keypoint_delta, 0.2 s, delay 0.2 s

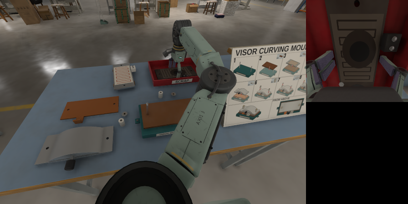R 137 423 634, 0 100 0, 17 0 -98, 117. Base. Head -10 48. Camera 1285, 0 74 67, 100 0 0

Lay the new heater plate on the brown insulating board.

R492443498493499504507499497 B500500500
